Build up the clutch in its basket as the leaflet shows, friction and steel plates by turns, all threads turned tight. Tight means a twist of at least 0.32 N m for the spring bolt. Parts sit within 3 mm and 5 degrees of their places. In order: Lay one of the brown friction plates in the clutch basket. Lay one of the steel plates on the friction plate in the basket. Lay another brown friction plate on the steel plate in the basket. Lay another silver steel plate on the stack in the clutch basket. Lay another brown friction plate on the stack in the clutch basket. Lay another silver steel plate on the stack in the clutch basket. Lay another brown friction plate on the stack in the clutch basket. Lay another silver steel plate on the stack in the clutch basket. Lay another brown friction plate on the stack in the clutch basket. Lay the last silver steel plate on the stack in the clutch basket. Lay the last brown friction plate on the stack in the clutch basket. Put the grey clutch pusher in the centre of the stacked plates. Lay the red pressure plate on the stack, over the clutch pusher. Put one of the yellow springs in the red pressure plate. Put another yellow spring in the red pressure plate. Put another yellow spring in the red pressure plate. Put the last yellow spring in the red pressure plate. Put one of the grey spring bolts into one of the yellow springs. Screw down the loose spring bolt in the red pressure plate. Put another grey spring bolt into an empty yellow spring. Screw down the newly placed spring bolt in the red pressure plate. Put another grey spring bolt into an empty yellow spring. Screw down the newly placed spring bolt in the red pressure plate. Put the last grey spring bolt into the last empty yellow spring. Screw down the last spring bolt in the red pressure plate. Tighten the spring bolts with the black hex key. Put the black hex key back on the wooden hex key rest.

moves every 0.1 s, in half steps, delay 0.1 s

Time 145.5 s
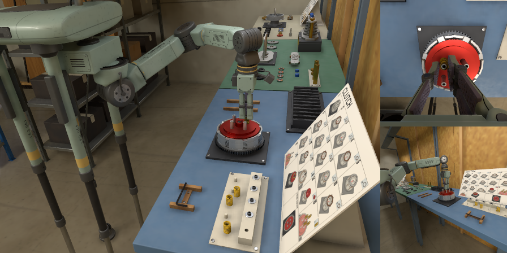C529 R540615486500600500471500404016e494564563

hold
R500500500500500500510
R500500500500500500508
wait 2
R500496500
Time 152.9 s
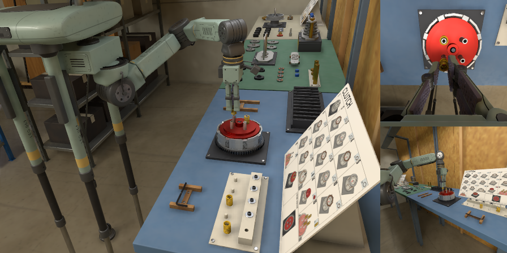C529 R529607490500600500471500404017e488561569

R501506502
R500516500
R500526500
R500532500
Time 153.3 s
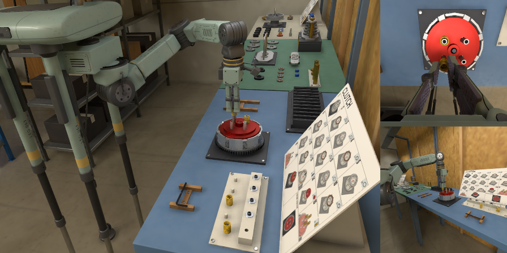C529 R529611490500600500471500404017e489563569

R500532500
R500522500
R500514500
hold
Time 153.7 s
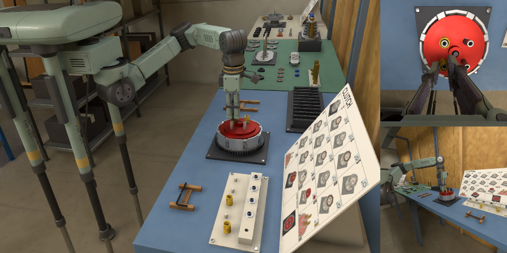C529 R529616490500600500471500404017e489565570

hold
hold
R499500498500500500510
R499500498498500501508
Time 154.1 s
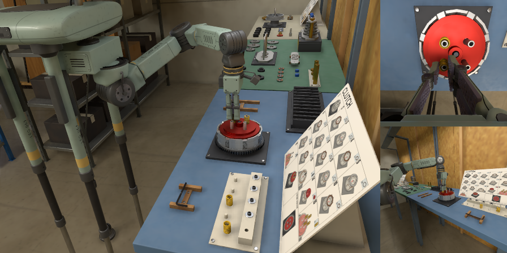C529 R529616490500600500471500404018e489565570

R500500500
R501500502500500500500
R500496500
R499490498
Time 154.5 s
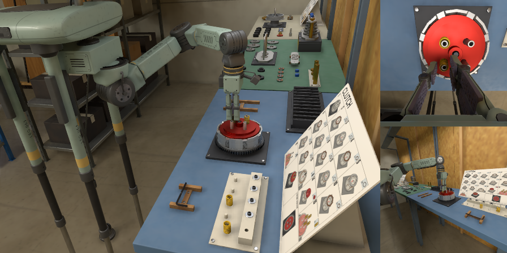C529 R529615490500600500471500404025e489565570

R500480496
R498470489
R496466473
R492470451
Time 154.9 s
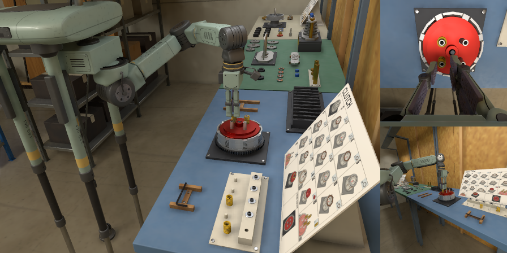C529 R529609486500600500471500404025e490562567

R487484426
R483500403
R480516391500500500503e547506417
R480526387e556534409
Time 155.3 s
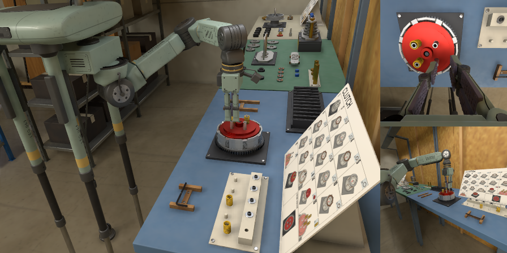C529 R526609468500600500471500404025e497560553

R480534387e550534406
R479536385e538520402
R480534387
R480536387
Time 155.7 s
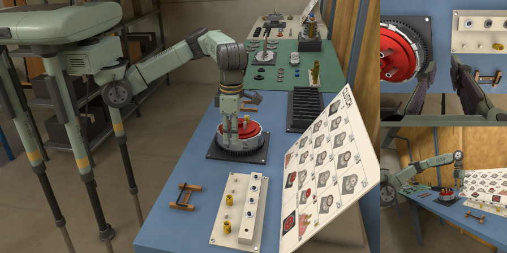C529 R522616444500600501471500404028e506565532

R481538388
R482538390497500499503
R483538399
R485540407
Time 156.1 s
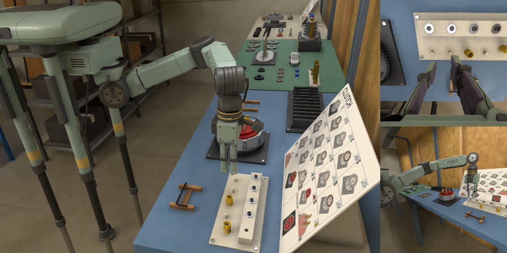C529 R518624421499600500471500404031e509568510

R489534430
R493524456
R498514476
R499506491
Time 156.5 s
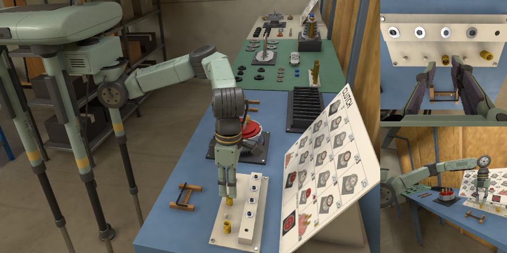C529 R516630410500600500471500404031e508572500

hold
hold
hold
R500504500
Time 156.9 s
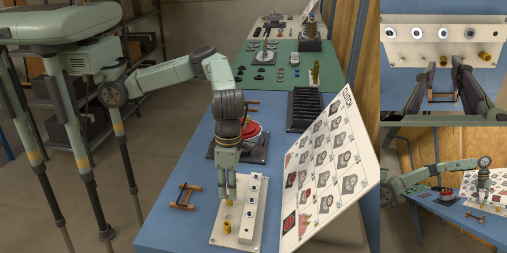C529 R516630409500600499471499404031e508572500

R500510500
R501512502
R501512502
R498512501
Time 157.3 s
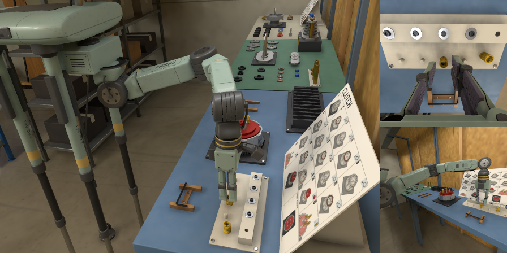C529 R516632409500600499471499404031e508573500

R498512501
R500512500
R500512500
R500510500
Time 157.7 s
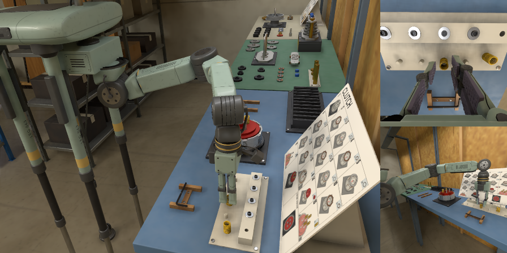C529 R516635410500600499471499404031e509574500

R500506500
hold
hold
R500500500500500500481
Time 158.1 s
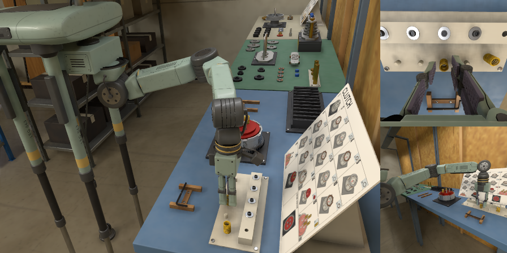C529 R516636410500600499471499404031e509574500

hold
hold
hold
hold
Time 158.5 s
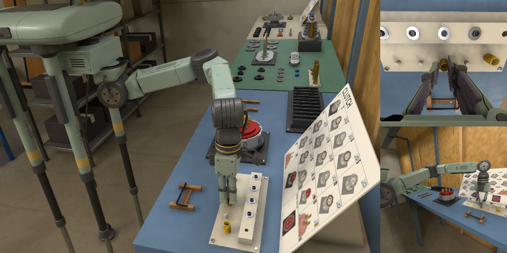C529 R516636410500600499471499404017e509574500

hold
R500500500500500500495
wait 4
R500492500
R501484502
R502470503
R502458508
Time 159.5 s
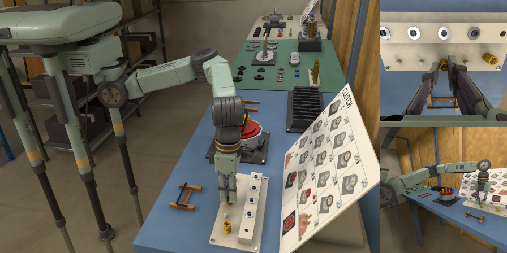C529 R516634410500600499471499404016e508573500

R507448524
R515446545
R523448572
R530452591
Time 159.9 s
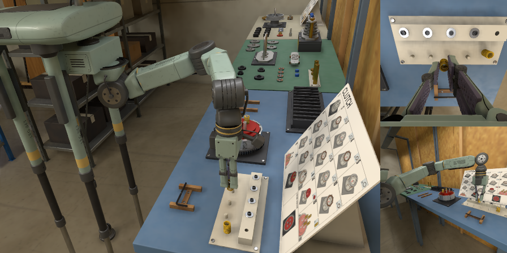C529 R518623417500600499471499404016e508567509

R534456605
R537456611e493486595
R537456615503500501500e488490595
R537460615
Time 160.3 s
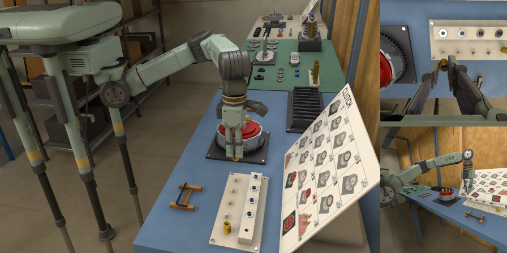C529 R525613439500600499471499404016e506563530

R538468617
R537476615
R533490604
R530498591
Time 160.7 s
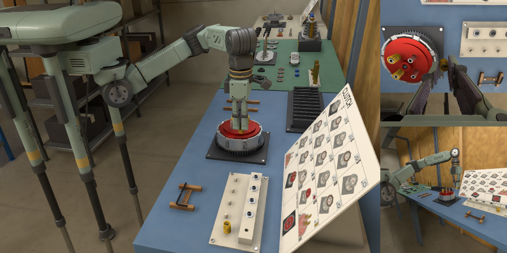C529 R533607463500600499471499404016e501563549

R521504564
R515504542
R507502519
hold
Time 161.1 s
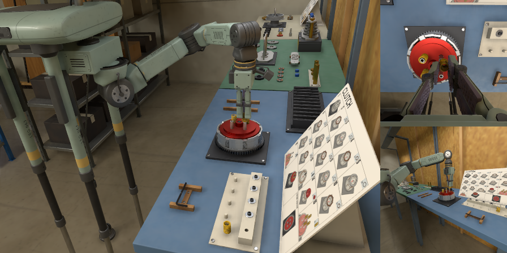C529 R537607476500600500471500404016e498564556

R500500500
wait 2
R502502499
R502506499
R500518500
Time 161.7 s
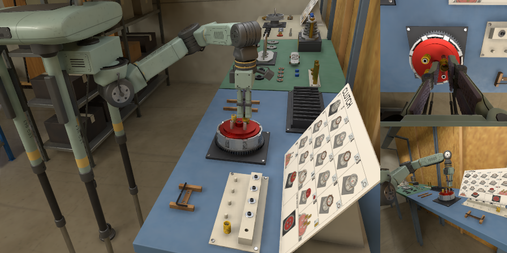C529 R537608476500600500471500404016e498564556

R500528500
R501532502
R500530500
R500524500
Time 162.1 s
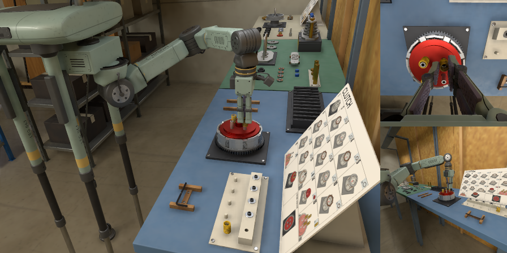C529 R537614476500600500471500404016e499567557

R500514500
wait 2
R500500500
hold
R500500500500500500510
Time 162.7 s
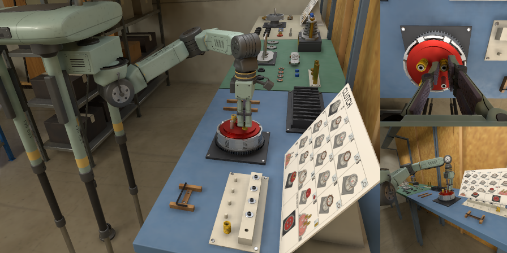C529 R537616476500600500471500404016e499568557

R500500500500500500508
hold
hold
hold
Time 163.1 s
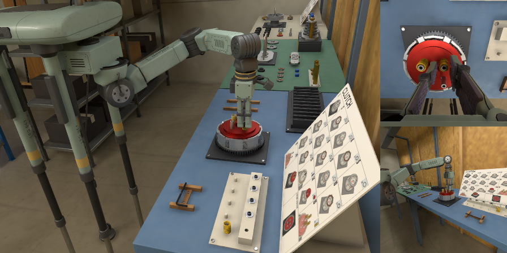C529 R537616476500600500471500404025e499568557

R500494500
R499486498
R499474494
R495466484
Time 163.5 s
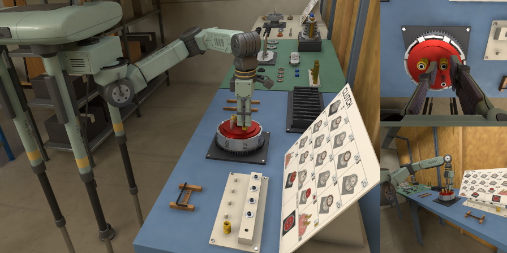C529 R537613475500600500471500404025e499566556

R490466462
R482476441
R477490416
R472506401500500500503
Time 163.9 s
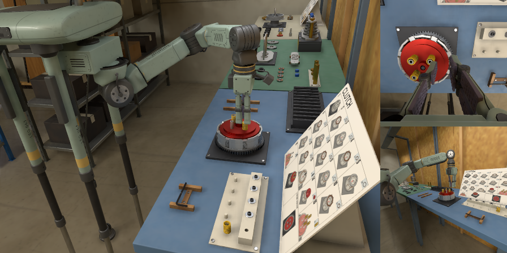C529 R534608464500600500471500404025e501563547

R468518389500500500503e528506412
R468524389
R469528391
R470530388
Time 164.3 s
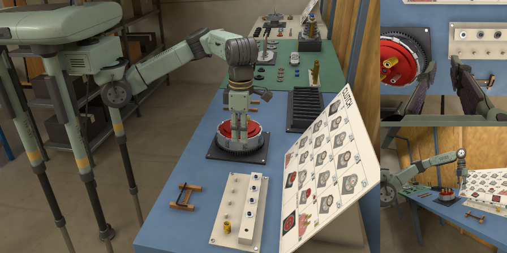C529 R527612440500600501471501404028e507564527

R468530389
R469530391
R469530391
R469532391
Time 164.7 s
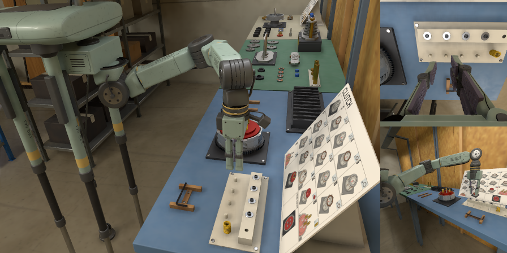C529 R521619417500600501471501404028e507566505

R468534389
R471534394497500499503
R473534402
R479534420
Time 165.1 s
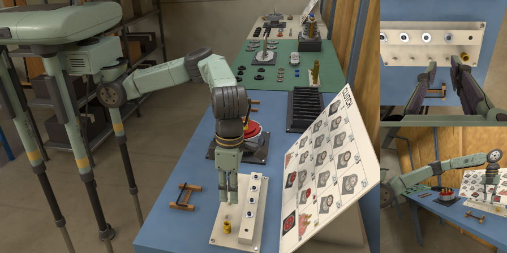C529 R514626394499600500471500404030e503572483

R487528445
R493520467
R498510485
hold
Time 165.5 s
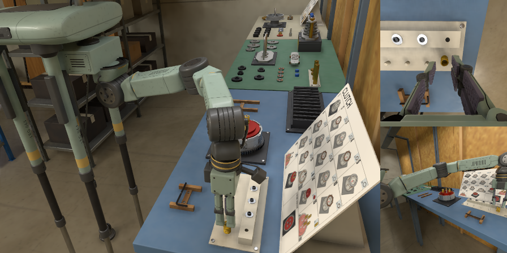C529 R512630386500600500471500404031e500575475

hold
hold
R500502500
R500506500
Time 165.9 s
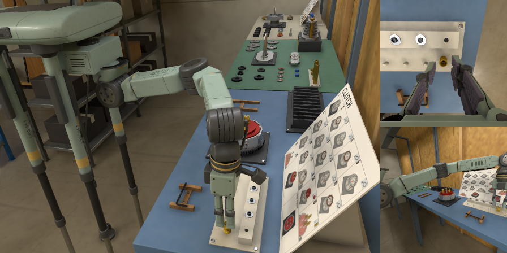C529 R512630386500600500471500404031e500575475

R499512503
R499514503
R500512500
R500510500
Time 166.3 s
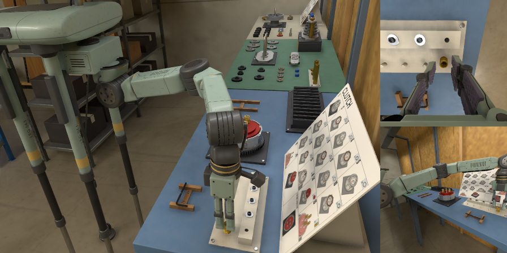C529 R512633386500600500471500404031e500576476

R500512500
R501512502
R498512501500502500500
R498508501
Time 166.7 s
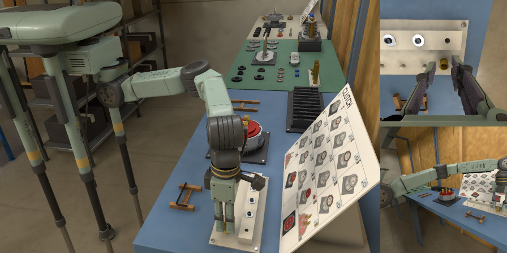C529 R512635386500600500471500404031e501577476

hold
hold
R500500500500500500481
hold
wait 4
